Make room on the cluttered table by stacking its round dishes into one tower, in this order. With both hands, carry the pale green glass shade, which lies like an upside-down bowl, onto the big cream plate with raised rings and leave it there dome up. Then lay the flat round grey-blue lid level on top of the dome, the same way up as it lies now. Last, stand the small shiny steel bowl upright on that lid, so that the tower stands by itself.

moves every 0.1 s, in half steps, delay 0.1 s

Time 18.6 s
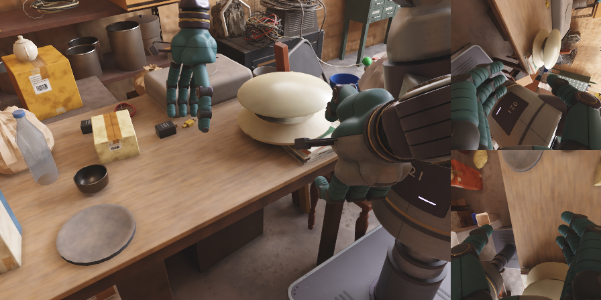C536 R466627467492594466459528587174t500397732i537600735m500600735r463600735e532450500 L550607396497565576496424565109t500570732i537433734m500432734r463432734e624481280

R420542433515476504500
R420540431515476504500
R420542433515476504500
R420542433515476504500
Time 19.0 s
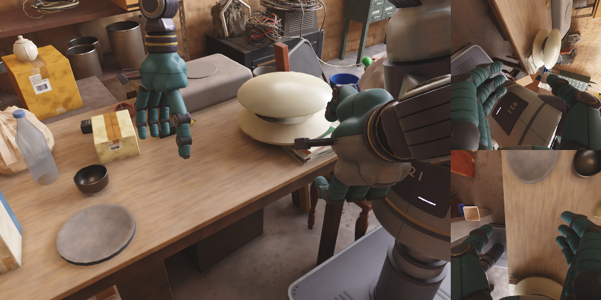C536 R449637453497596474443520580174t500397732i537600735m500600735r463600735e516461484 L550607396497565576496424565109t500570732i537433734m500432734r463432734e624481280

R421544433515476504500
R421542433515476504500
R421542433515476504500
R420542433515476504500
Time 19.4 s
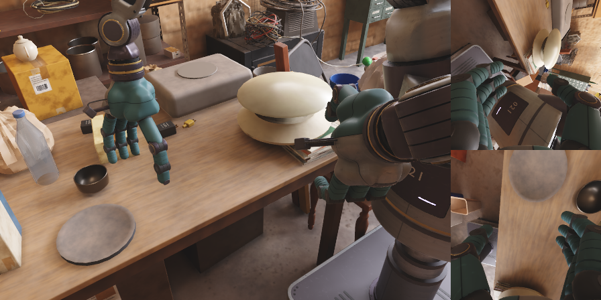C536 R432646439500599483429512569174t500397732i537600735m500600735r463600735e503474466 L550607396497565576496424565109t500570732i537433734m500432734r463432734e624481280

R421544433515476506500
R425542436515476506500
R433538443513478506500
R443532452511482505500
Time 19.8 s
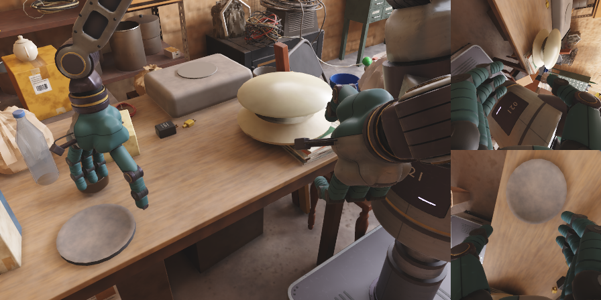C536 R415655425502600493417506556174t500397732i537600735m500600735r463600735e494492448 L550607396497565576496424565109t500570732i537433734m500432734r463432734e624481280

R458526465508486507500
R473516478505490506500
R486508492503494505500
R494502500
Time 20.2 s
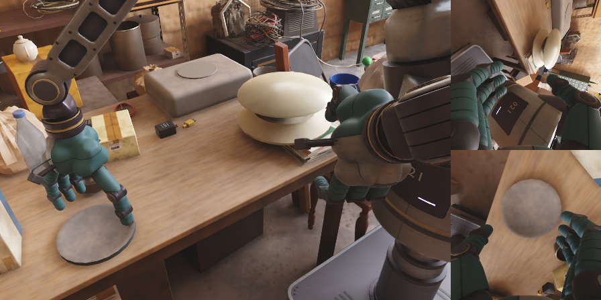C536 R405661416502600499412502547174t500397732i537600735m500600735r463600735e491506439 L550607396497565576496424564109t500570732i537433734m500432734r463432734e624481280

R499500502
hold
R504498501
hold
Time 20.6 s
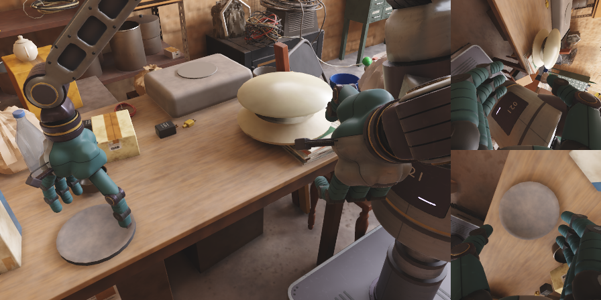C536 R404661416501600500411501546174t500397732i537600735m500600735r463600735e491507438 L550607396497564576496424564109t500570732i537433734m500432734r463432734e624481280

hold
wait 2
R501494502 L502498501
hold
hold
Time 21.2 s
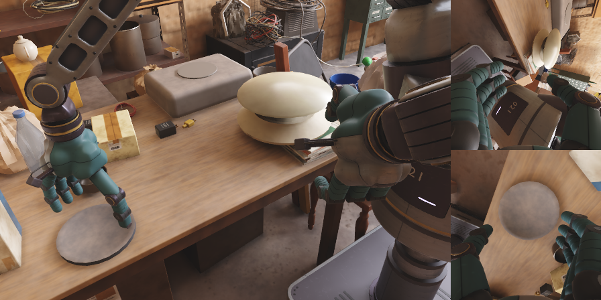C536 R404661416500600500411500546174t500397732i537600735m500600735r463600735e491507438 L550607396497564576496424564109t500570732i537433734m500432734r463432734e624481280

hold
Rm500501500
Rt500492498i500508498m500508498r500508498
Rt500479492i500524492m500524492r500524492
Rt500466486i500534488m500534488r500534488
Rt500461479i500537483m500539482r500534486
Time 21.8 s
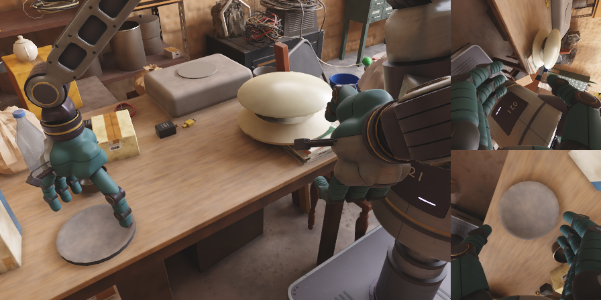C536 R404661416500600500411500546190t500390730i537608733m500608733r463608733e491507438 L550607396497564576496424564109t500570732i537433734m500432734r463432734e624481280

Rt500471483i500528486m500528486r500528486
Ri500516491
Rt500491494
hold
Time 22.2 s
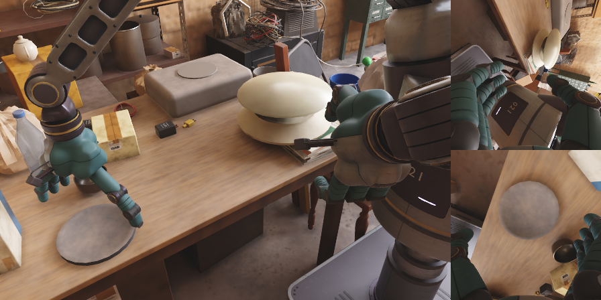C536 R404661416500600500411500546202t500354711i537646716m500647716r463645717e491506438 L550607396497564576496424564109t500570732i537433734m500432734r463432734e624481280

R502498499t500503504i500497501m500497501r500497501
R499506498t500510510i500491505m500490505r500491505
R495518496t500513511i500487507m500487507r500487507
R489534495t500514512i500488508m500488508r500489507
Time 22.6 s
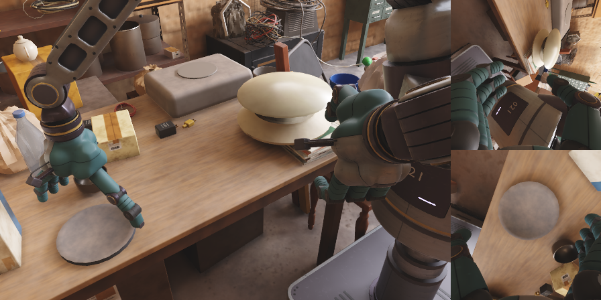C536 R403662416500600500411500546202t500353712i537645717m500645716r463644717e491507438 L550607396497564576496424564109t500570732i537433734m500432734r463432734e624481280

R488542492t500507505i500492506m500493505r500491506
R490538493t500505504i500495504m500495504
R493528494t500502501i500499501m500499501r500499501
R497522497t500504502i500499500m500499500r500500499
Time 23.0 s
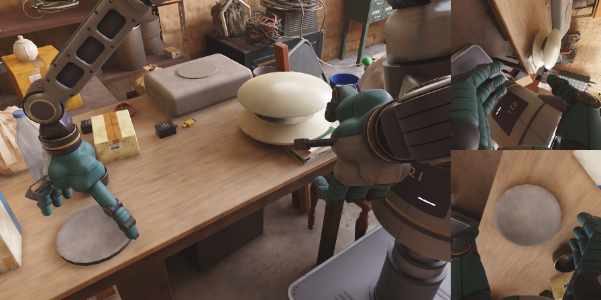C536 R401671415501600500411501546202t500365722i537633725m500633724r463632725e488518437 L549607396497565576496424564109t500570732i537433734m500432734r463432734e624481280

R501520498t500502502i500497502m500498502r500498502
R500520500t500502501i500498501m500499501r500499501
R500520500t500504502i500497502m500498502r500497502
R502520501t500505503i500496503m500496503r500496503
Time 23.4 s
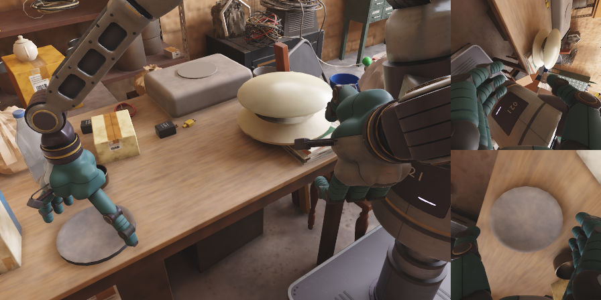C536 R400676414501600500411501546202t500367724i537630726m500631725r463631726e488523436 L550607396497565576496424564109t500570732i537433734m500432734r463432734e624481280

R502516499t500509506i500491506m500490506r500491506
Rt500509506i500488507m500487508r500489507
R504498499t500510505i500488506m500487506r500488506
Rt500502501i500495503m500496503r500495503
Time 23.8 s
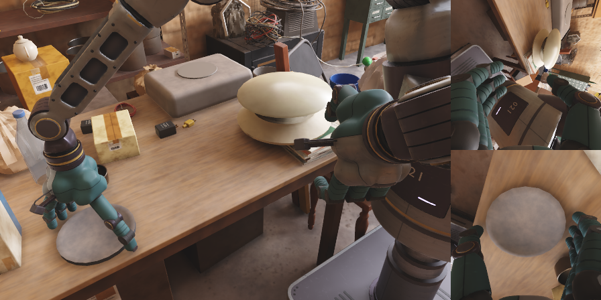C536 R400680414501600500411501546202t500375729i537623731m500623731r463624731e487526436 L550607396497564576496424564109t500570732i537433734m500432734r463432734e624481280

Rt500500501i500497501m500496501r500496502
Rt500499500i500494501m500494501r500496501
Rt500503502m500496501
Rt500506501i500495500m500494500r500494500
